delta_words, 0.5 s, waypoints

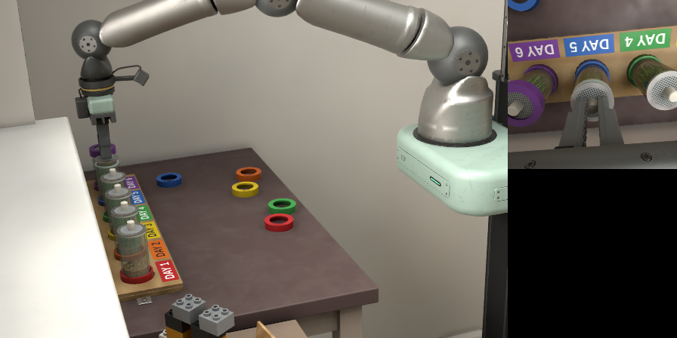R -323 536 1546, 0 100 0, 27 0 -96, 11. Camera 659, -2 36 93, 100 5 0

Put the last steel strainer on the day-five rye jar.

R down 9 open 11
